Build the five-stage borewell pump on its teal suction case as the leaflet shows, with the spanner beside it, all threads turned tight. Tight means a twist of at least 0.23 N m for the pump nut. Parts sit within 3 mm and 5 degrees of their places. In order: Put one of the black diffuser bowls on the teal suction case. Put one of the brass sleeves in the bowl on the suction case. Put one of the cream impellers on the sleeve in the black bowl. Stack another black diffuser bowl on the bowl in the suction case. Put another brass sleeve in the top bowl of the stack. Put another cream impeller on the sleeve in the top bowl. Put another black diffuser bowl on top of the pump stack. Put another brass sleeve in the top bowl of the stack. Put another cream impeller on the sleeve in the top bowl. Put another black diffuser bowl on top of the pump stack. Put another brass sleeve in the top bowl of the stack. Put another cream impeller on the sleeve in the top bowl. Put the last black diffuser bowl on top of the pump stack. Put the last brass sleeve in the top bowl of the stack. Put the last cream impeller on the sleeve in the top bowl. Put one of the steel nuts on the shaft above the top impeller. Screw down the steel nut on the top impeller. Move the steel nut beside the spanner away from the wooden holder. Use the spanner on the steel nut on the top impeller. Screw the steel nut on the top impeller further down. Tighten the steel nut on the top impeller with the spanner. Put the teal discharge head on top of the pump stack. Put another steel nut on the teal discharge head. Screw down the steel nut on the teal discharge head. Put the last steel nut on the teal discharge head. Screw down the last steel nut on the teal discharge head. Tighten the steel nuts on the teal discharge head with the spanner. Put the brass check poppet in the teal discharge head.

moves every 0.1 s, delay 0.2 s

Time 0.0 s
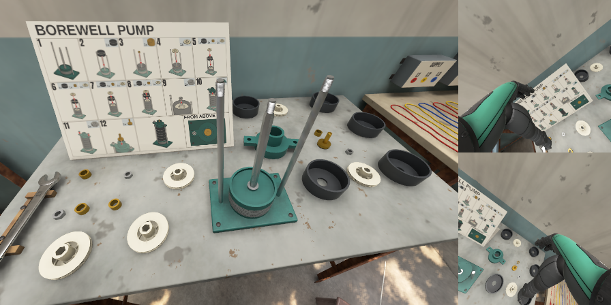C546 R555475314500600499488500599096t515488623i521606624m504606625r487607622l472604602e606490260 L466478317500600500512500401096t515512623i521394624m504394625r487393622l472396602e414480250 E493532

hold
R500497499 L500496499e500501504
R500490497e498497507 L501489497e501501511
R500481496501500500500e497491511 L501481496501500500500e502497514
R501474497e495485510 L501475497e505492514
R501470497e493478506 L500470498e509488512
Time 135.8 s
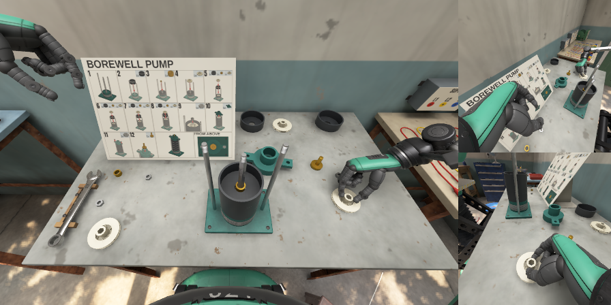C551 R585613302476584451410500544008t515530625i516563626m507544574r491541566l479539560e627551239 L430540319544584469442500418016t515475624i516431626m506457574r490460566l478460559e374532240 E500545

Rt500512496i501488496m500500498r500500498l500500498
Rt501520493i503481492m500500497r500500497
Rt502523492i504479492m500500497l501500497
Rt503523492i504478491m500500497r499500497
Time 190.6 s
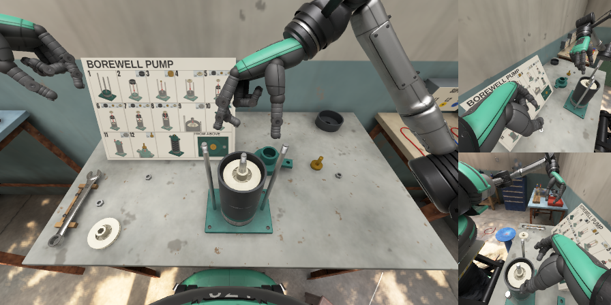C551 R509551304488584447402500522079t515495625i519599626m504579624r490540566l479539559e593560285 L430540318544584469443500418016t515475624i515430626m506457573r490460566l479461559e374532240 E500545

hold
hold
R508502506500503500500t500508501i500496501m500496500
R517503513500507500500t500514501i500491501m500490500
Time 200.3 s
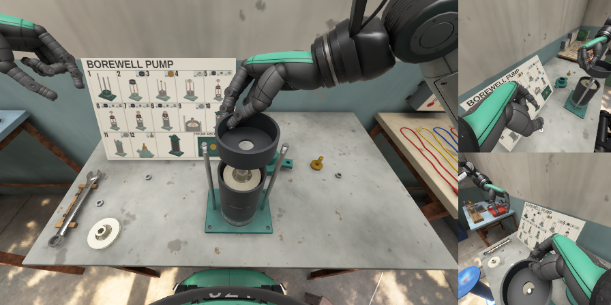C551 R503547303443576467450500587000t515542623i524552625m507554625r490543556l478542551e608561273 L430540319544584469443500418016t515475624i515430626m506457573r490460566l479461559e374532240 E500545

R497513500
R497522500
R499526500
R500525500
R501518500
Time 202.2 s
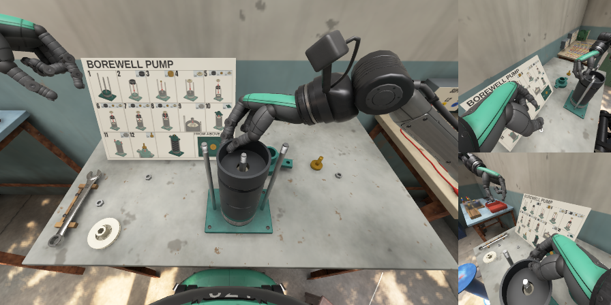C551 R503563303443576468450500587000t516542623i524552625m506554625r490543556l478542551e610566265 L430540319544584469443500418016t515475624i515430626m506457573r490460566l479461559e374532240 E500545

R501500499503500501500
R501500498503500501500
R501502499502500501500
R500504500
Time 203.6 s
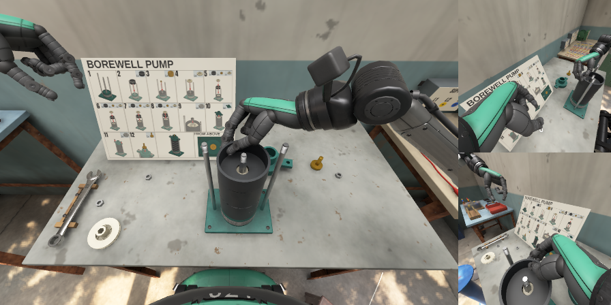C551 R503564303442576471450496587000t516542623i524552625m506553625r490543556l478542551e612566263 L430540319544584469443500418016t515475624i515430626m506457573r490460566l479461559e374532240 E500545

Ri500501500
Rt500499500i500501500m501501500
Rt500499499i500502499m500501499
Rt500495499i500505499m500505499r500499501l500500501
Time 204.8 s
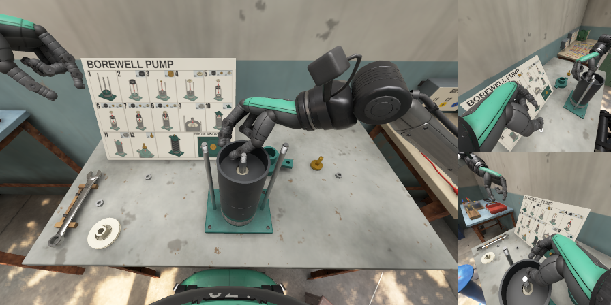C551 R503564303442576471450496587017t516531624i524562626m506563625r490540564l478540556e612566263 L430540319544584469443500418016t515475624i515430626m506457573r490460566l479461559e374532240 E500545

R500499500l500500502
R500492499
R501483500l501500501
R508478503
R518477507500499499500
R533480510500498498500l500499501
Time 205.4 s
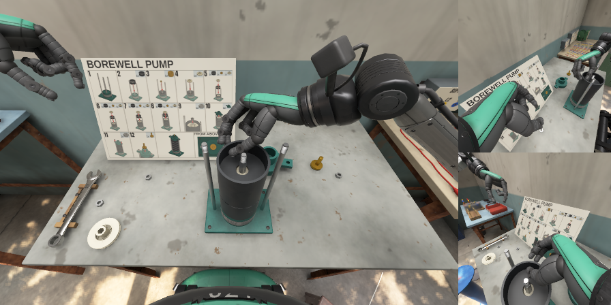C551 R503560303442576471450496587016t516531624i524562626m506563625r490540566l478540559e611566264 L430540319544584469443500418016t515475624i515430626m506457573r490460566l479461559e374532240 E500545

R544483513500498497500
R551488513501498497500
R552491512501498497500
R553494510501498496500
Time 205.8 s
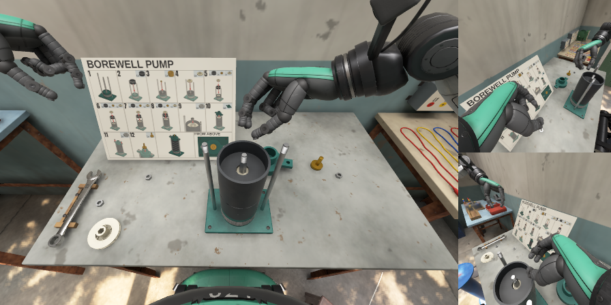C551 R515552307445578470449497586016t516531624i524562626m506563625r490540566l479539560e616560262 L430540319545584469443500418016t515475624i515430626m506457573r490460566l479461559e374532240 E500545

R553494509501498496500
R554493508501498497500
R554491508500499497500
R553489509500499497500
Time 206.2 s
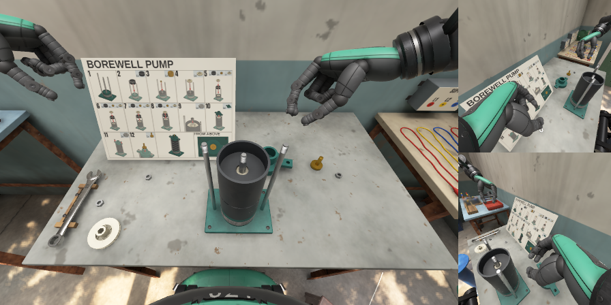C551 R539549312449581470446497584016t516531624i524562626m506563625r490540566l479539560e625552248 L430540319545584469443500418016t515475624i515430626m506457573r490460566l479461559e374532240 E500545

R552488510500498497500
R550488509500498497500
R546487509500498497500
R537489507
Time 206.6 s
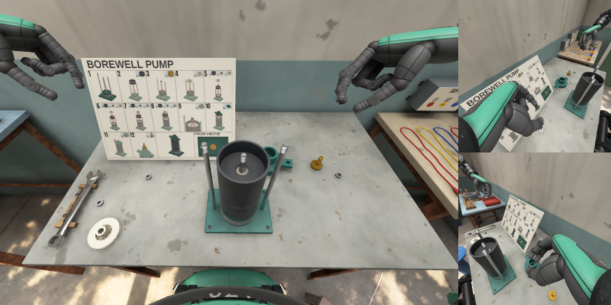C551 R558545315452582470445499583016t516531624i524562626m506563625r490540566l479539560e627548244 L430540319545584469443500418016t515475624i515430626m506457573r490460566l479461559e374532240 E500545

R526492505500499499500
R513496502
hold
R500500500500500499500
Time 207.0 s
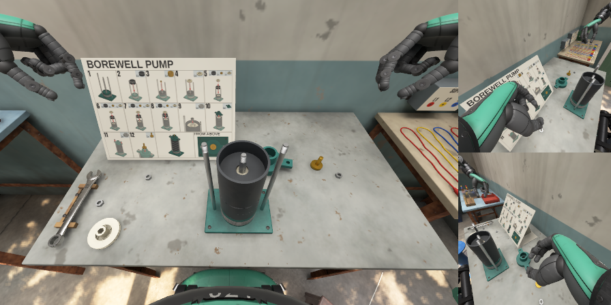C551 R574540318455584469443500582016t516531624i524562626m506563625r490540566l479539560e627546245 L430540319544584469443500418016t515475624i515430626m506457573r490460566l479461559e374532240 E500545

hold
L500500500
R500504500e499506503 L500504500e500505501
R500511501499500500500e498516505 L500511501e500512502
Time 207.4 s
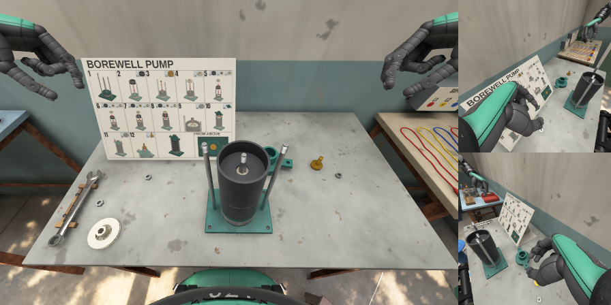C551 R575540318455584469443500582016t516531624i524562626m506563625r490540566l479539560e627546246 L430540319544584469443500418016t515475624i515430626m506457573r490460566l479461559e374532240 E500545

R500520502e498525506 L500520501499500500500e499519502
R500525502e498530505 L500525502e499521500
R500526501e499531504 L500526501e499520499
R500524500e499530505 L500524500e499518499
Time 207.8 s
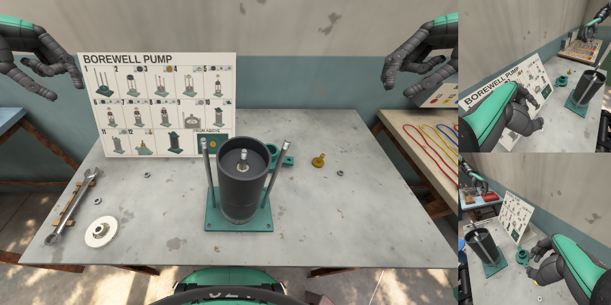C552 R575541317455584468443501582016t516531624i524562626m506563625r490540566l479539560e626550246 L430541317544584468443499418016t515475624i515430626m506457573r490460566l479461559e374533238 E500545

R500523499e499530505 L500522500e499518499
R500522499e499530506 L500521500e499517499
R500521500e499528506 L500521500e499516499
R500521500e499528507 L499521500e500514498
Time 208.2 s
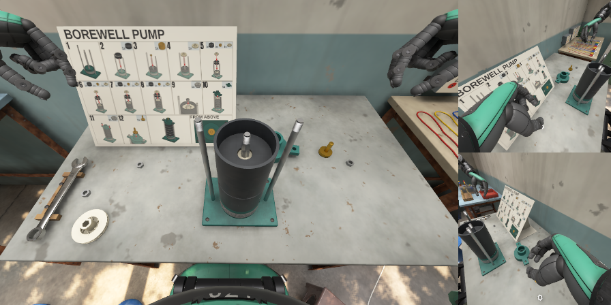C554 R575541313455584469443501582016t516531624i524562626m506563625r490540566l479539560e626551243 L430541313544584468443499418016t515475624i515430626m506457573r490460566l479461559e374530233 E500545

R500520500e499529507 L499520500e500513497
R500520499e499530508 L500520499e500512497
R500518499e499530508 L500517498e501513497
R500514498e500526509 L500513498e501514497
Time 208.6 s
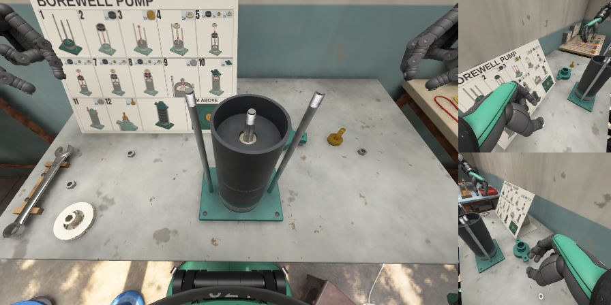C557 R575538308456584468443501582016t516531624i524562626m506563625r490540566l479539560e626552241 L430539308544584468443499418016t515475624i515430626m506457573r490460566l479461559e374524227 E500545

Re500518508 L500506498e501510498
R500500498501500500500 L500501498501500500500e501504500
hold
hold
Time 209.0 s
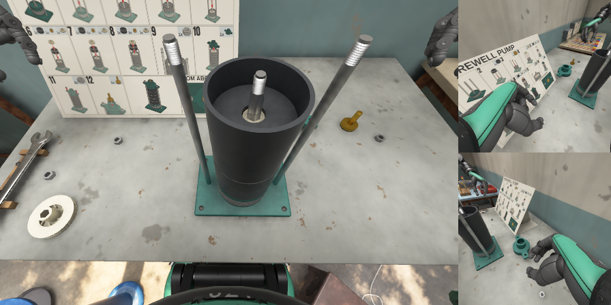C560 R575534303456584468443501582016t516531624i524562626m506563625r490540566l479539560e625550239 L430534303544584468442499418016t515475624i515430626m506457573r490460566l479461559e374518222 E500545

hold
hold
hold
B501503500
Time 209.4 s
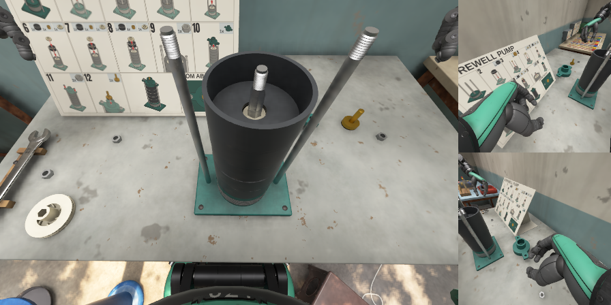C560 R575532303455584470443500582016t516531624i524562626m506563625r490540566l479539560e625550239 L430533303544584469442500418016t515475624i515430626m506457573r490460566l479461559e374518222 E500545

B502506500
B503508500
B503508500
B502508500
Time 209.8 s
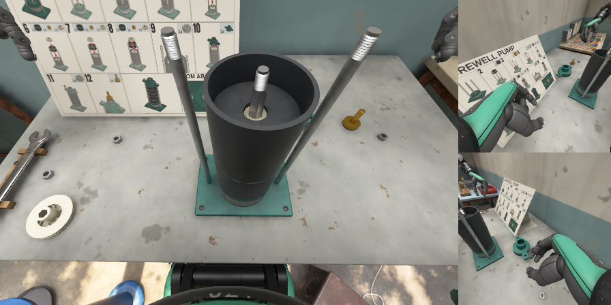C560 R575533303455584469443500582016t516531624i524562626m506563625r490540566l479539560e625550239 L430533303544584469442500418016t515475624i515430626m506457573r490460566l479461559e374518222 E500545

B501506500
hold
hold
hold
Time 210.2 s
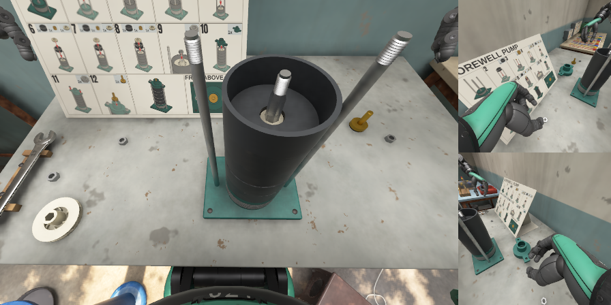C560 R575533303455584469443500582016t516531624i524562626m506563625r490540566l479539560e626550239 L430533303544584469442500418016t515475624i515430626m506457573r490460566l479461559e374518222 E500545

hold
L500500500
hold
hold
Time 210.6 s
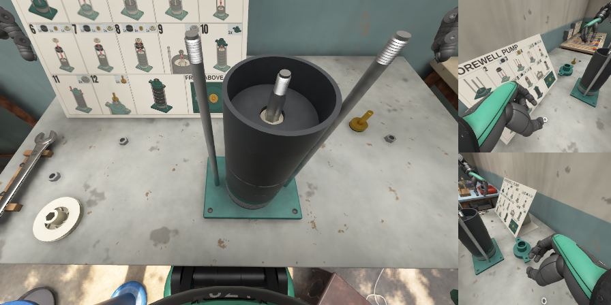C560 R575533303455584469443500582016t516531624i524562626m506563625r490540566l479539560e625550239 L430533303544584469442500418016t515475624i515430626m506457573r490460566l479461559e374518222 E500545

hold
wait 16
B500501500
hold
hold
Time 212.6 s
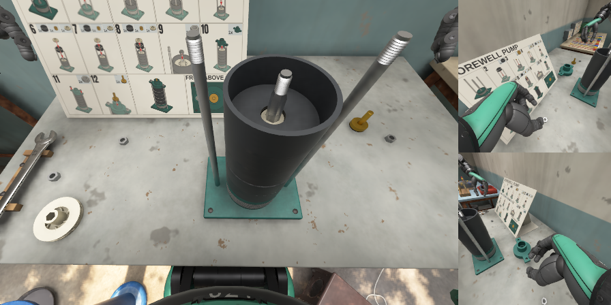C560 R575533303455584469443500582016t516531624i524562626m506563625r490540566l479539560e625550239 L430533303544584469442500418016t515475624i515430626m506457573r490460566l479461559e374518222 E500545

hold
hold
hold
hold
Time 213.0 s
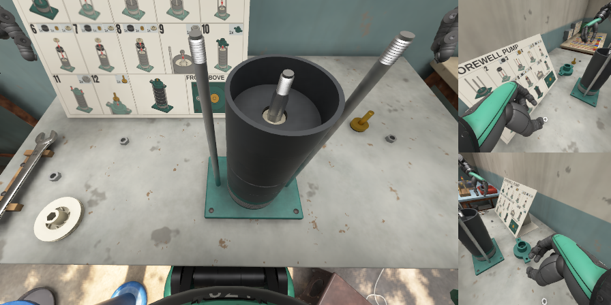C560 R575533303455584469443500582016t516531624i524562626m506563625r490540566l479539560e625550239 L430533303544584469442500418016t515475624i515430626m506457573r490460566l479461559e374518222 E500545

hold
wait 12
L491498502502500500500t500499500i500504499
L480497505505501500500t500496500i500507499
L466496510509502501500
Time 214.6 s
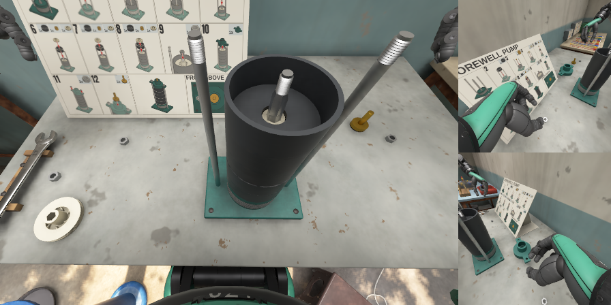C560 R575533303455584469443500582016t516531624i524562626m506563625r490540566l479539560e625550239 L430533303544584469442500418016t515475624i515431626m506457573r490460566l479461559e374518222 E500545

L456497514512503501500t500496500i500505500
L451501518514503501500t500497500i500504500
L451507522516503501500t500497500i500504500
L455517525516504501500t500497500i501505500
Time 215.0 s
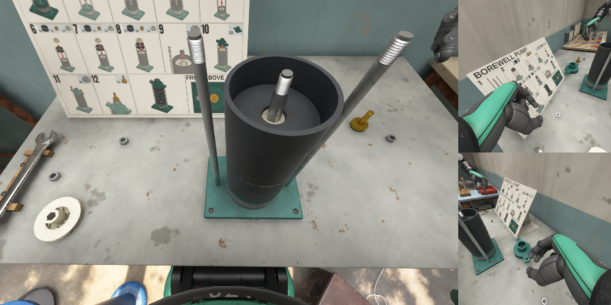C560 R575533303455584469443500582016t516531624i524562626m506563625r490540566l479539560e625550239 L415532308543588480440511421008t515470624i515437625m506457573r490460566l479461559e374518221 E500545

L460525528516504500500t500496500i501504500
L470534530515503500500t500496500i501505500
L478540531514503500500t500496500i500504500m500500501
L488544532514503500500t500496500i500505500
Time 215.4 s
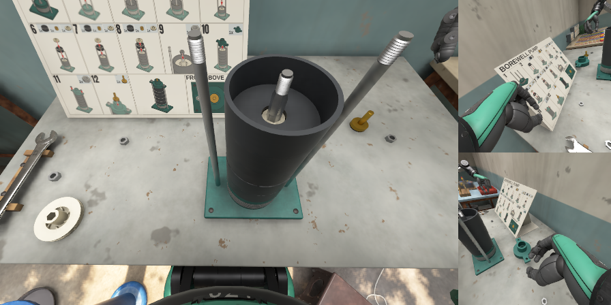C560 R575533303455584469443500582016t516531624i524562626m506563625r490540566l479539560e625550239 L396541321543590500436530429000t515466624i516444625m506457574r490460566l479461559e374524227 E500545

L495544534514503500500t500496500i500504500
L502541537514503500500t500496500
L508535540514503499500t500496500
L514528541515502499500t500496500
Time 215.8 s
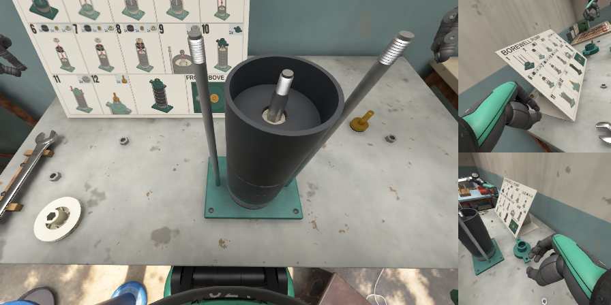C560 R575533303455584469443500582016t516531624i524562626m506563625r490540566l479539560e625550239 L393556334543589513434541438000t515462624i516448626m506457574r490460566l479461559e374531234 E500545

L518521541517502499500t500496499i501506498m500500499r500500499
L521514542519502499500t500496498m500500497r500500497l500500498
L524511543519502499500t500496498i501506498l500500497
L526507541518501499500m501500497r500500497e520518530
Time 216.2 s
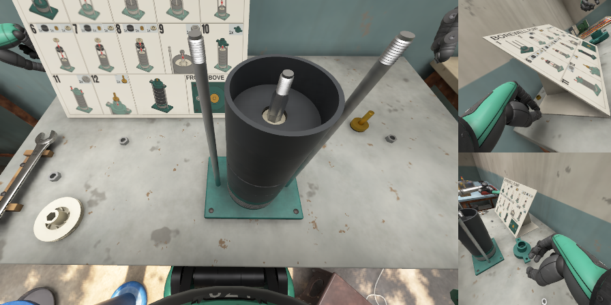C560 R575533303456584469443500582016t516531624i524562626m506563625r490540566l479539560e625550239 L399567351546583530432555451000t515460625i517449626m506457574r490460566l479461559e379544246 E500545

L526504538516501499500m501500497r500499498l500499498e520513528
L520501528512501499500r500499498
L513500518508501499500m500499498l500499499
L506499510504500500500i501504499
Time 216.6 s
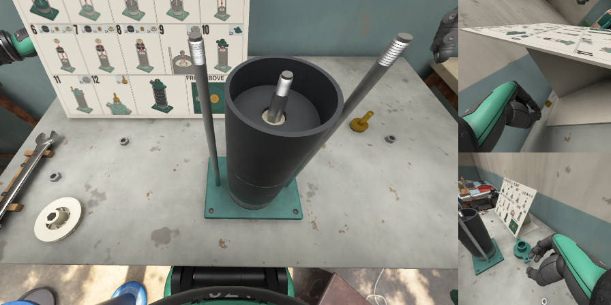C560 R575533303456584469443500582016t516531624i524562626m506563625r490540566l479539560e625550239 L409570368548573548432566467000t515460624i517449625m507457570r490460562l479460556e387552259 E500545

L504499505502500500500t500496499r499499499
L502499502
L501499501501500500500
hold
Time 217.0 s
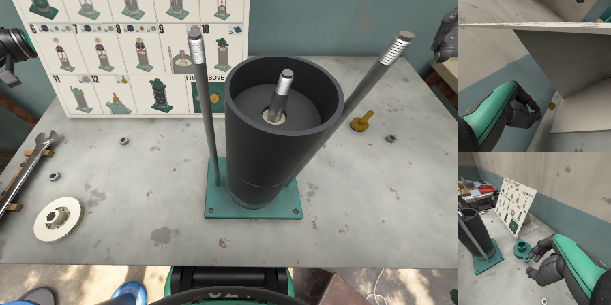C560 R575533303455584469443500582016t516531624i524562626m506563625r490540566l479539560e625550239 L412569372549570552433568471000t515460624i517449626m507456568r490459561l478460555e391553264 E500545

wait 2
L507501503500502500500
L514502506499504500500
L519503508498505499500
L519504508498505499500
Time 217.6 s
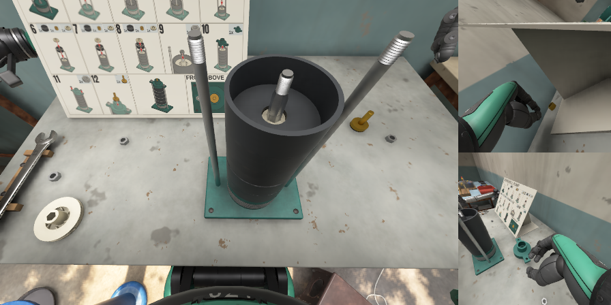C560 R575533303456584469443500582016t516531624i524562626m506563625r490540566l479539560e625550239 L414570373550570551432568473000t515460624i517449626m507456568r490459561l478460555e393554266 E500545

L519504507499505500500t500497499
L518503506499505500500
L515502505499504500500
L512502503499503500500t500496498i500503499
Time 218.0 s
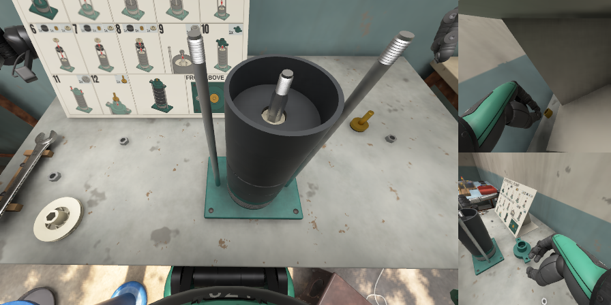C560 R575533303455584469443500582016t516531624i524562626m506563625r490540566l479539560e625550239 L421571376554571546431568476000t515461624i517449625m507456568r490459561l478460555e399553272 E500545

L508501501
L506501500
L503500500t500497499
Li501502499
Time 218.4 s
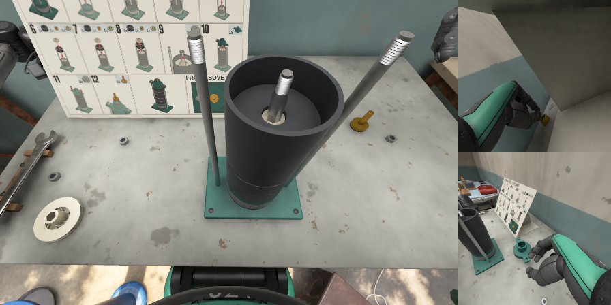C560 R575533303455584469443500582016t516531624i524562626m506563625r490540566l479539560e625550239 L426572377556571543430568478000t515461624i517450625m507456568r490459561l478460555e401553274 E500545

hold
L500500500
hold
hold
hold
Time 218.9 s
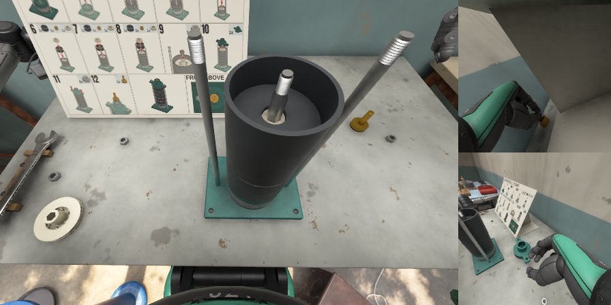C560 R575533303455584469443500582016t516531624i524562626m506563625r490540566l479539560e625550239 L426572378556571543430568478000t515462624i518451625m507456568r490459561l478460555e401553275 E500545

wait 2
Li500500499
Lt500497499
Li500499500
L500500499
L499501497
L498503497
L499504498t500497499
L500499500t500498499
hold
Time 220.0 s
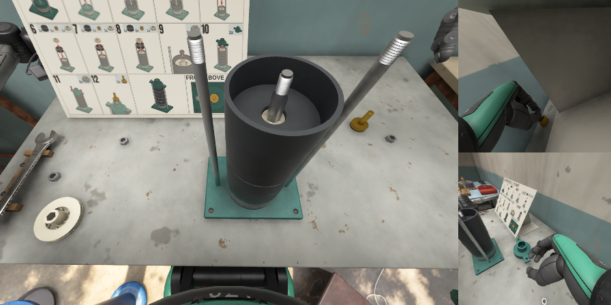C560 R575533303455584469443500582016t516531624i524562626m506563625r490540566l479539560e625550239 L426573377555571543430568478000t514461624i518451625m507456568r490459561l478460555e400554274 E500545

Lt501499499
hold
hold
hold
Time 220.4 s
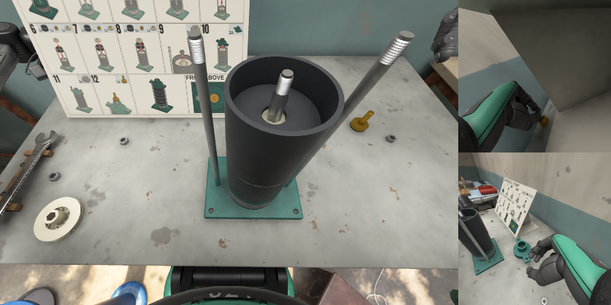C560 R575533303455584469443500582016t516531624i524562626m506563625r490540566l479539560e625550239 L426572377555571543430568478000t514462623i518451625m507456568r490459561l478460555e400554274 E500545

hold
Li500498500
hold
L500500499
L500501499
L500502499i500498500
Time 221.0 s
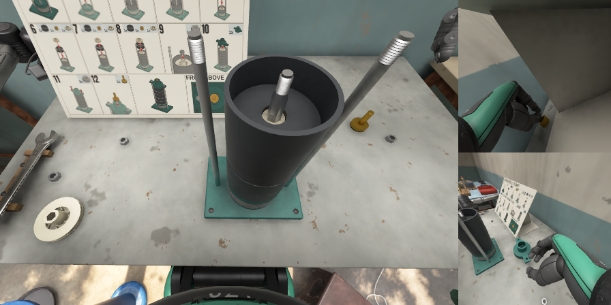C560 R575533303455584469443500582016t516531624i524562626m506563625r490540566l479539560e625550239 L426572377555571543430568478000t514463623i518451625m507456568r490459561l478460555e400554274 E500545

L500503499
L500503500
L500499500
hold
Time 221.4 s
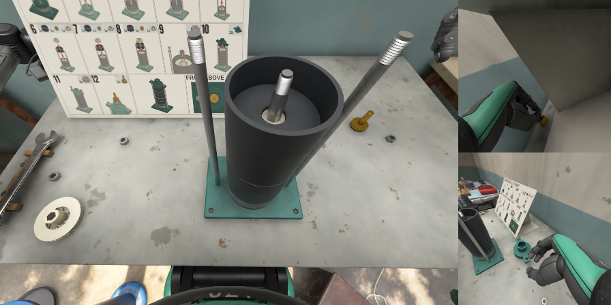C560 R575533303455584469443500582016t516531624i524562626m506563625r490540566l479539560e625550239 L426573377556571543430568478000t514462623i518451625m507456568r490459561l478460555e400554273 E500545

hold
hold
hold
hold
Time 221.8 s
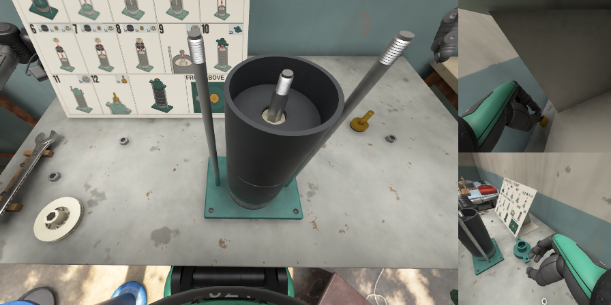C560 R575533303455584469443500582016t516531624i524562626m506563625r490540566l479539560e625550239 L426573376555571543430568478000t514462623i518451625m507456568r490459561l478460555e400554273 E500545

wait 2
L501499500
L502499499
L502499499t500498499
L501500499
hold
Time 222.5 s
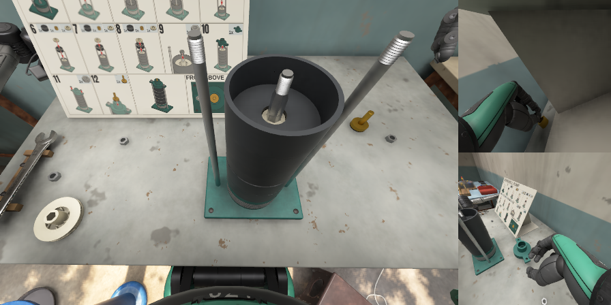C560 R575533303455584469443500582016t516531624i524562626m506563625r490540566l479539560e625550239 L427572376555571543430568478000t514462623i518451625m507456568r490459561l478460555e400554273 E500545

Li500498500
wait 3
L501501500i500498500
L501502500i500498500
L500502500i500498500
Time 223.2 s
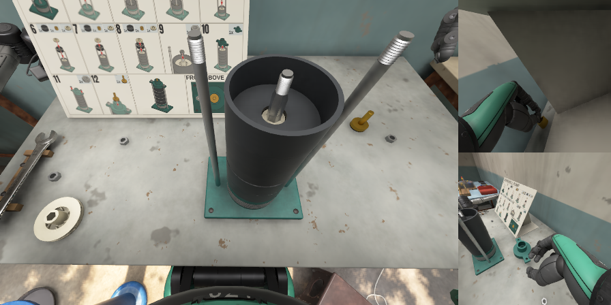C560 R575533303455584469443500582016t516531624i524562626m506563625r490540566l479539560e625550239 L427573376555571543430568478000t514463623i518451625m507456568r490459561l478460555e400554273 E500545

L500502500i500498500
L500502500i500498500
L498502499i500498500
L495501499i500498500
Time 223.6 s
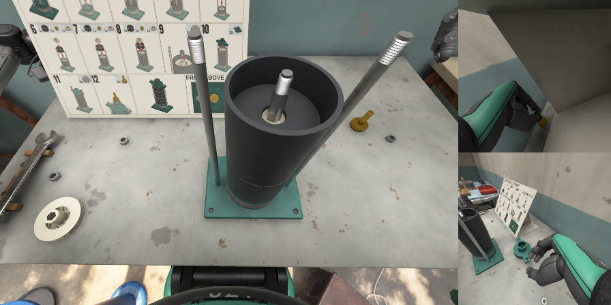C560 R575533303455584469443500582016t516531624i524562626m506563625r490540566l479539560e625550239 L427573376556571543430568478000t514461622i518451625m507456568r490459561l478460555e400554273 E500545

L492501499500499500500i500498500
L491501499500498500500i500498500
L490502499500497500500i500498500
L490502498i500498500
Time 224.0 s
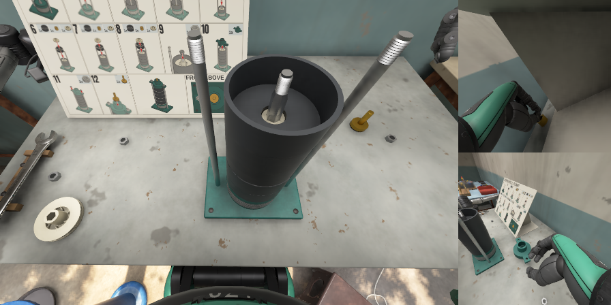C560 R575533303455584469443500582016t516531624i524562626m506563625r490540566l479539560e625550239 L424573376555571544430568477000t514461622i518450625m507456568r490459561l478460555e399554272 E500545

L490501498500498500500i500498500
L490501498500498500500t500501500
L489501499500497500500
L488501498500496500500i500498500
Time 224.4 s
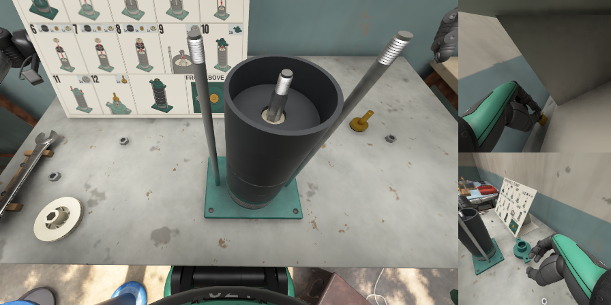C560 R575533303455584469443500582016t516531624i524562626m506563625r490540566l479539560e625550239 L421573375554571546431568476000t514460622i518450625m507456568r490459561l478460555e398555271 E500545

L486501498500496500500t501500500i500498500
L486501498500496500500i500498500
L487501498500496500500i500498500
L487501497499495500500i500498500
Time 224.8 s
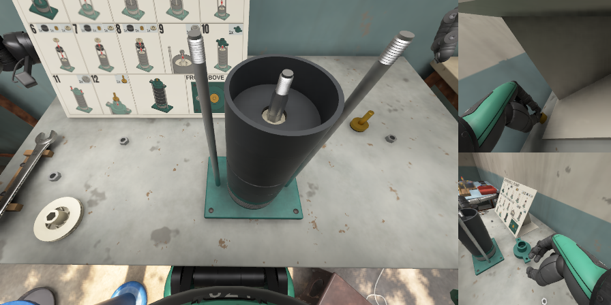C560 R575533303455584469443500582016t516531624i524562626m506563625r490540566l479539560e625550239 L416573375552571548432568472000t514462622i518451625m507456568r490459561l478460555e396555269 E500545

L486501497499495500500i500498500
L486501497500495500500i500498500
L486501497500496500500i500498500
L486501497499496500500i500498500
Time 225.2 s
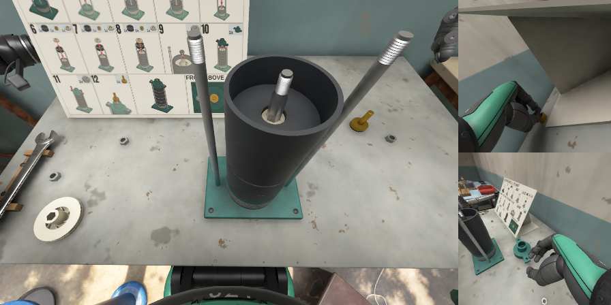C560 R575533303455584469443500582016t516531624i524562626m506563625r490540566l479539560e625550239 L411574374548571551434568468000t514461622i519451625m507456568r490459561l478460555e394555266 E500545

L487502496499496500500i500498500
L487502495500496500500i500498500
L487501495500496499500i500498500
L487501496499496499500i500498500
